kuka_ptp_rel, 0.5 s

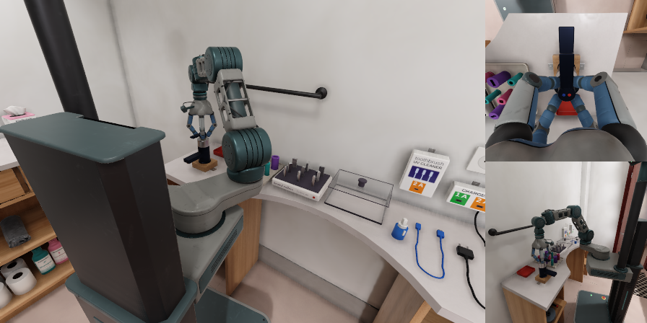R joints 29 -79 30 78 0 72 17, 490 261 976, 0 0 -100, 83 56 0, 31, tips 0 -25 158, 27 0 159, 0 25 158, -24 0 158. Torso joints 573. Base. Camera -326 -307 1351, 81 36 -47, 41 -91 1

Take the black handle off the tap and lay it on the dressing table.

PTP_REL {A1 -0.02, A2 -0.06, A3 -0.23, A4 -0.01, A5 0.07, A6 0.21, A7 0.01}
GRIP(10.3)
SET_thumb({thumb_x 0.0, thumb_y 24.4, thumb_z -15.4})
SET_index({index_x -42.8, index_y 0.0, index_z -26.9})
SET_middle({middle_x 0.0, middle_y -37.3, middle_z -26.7})
SET_ring({ring_x 37.1, ring_y 0.0, ring_z -26.2})
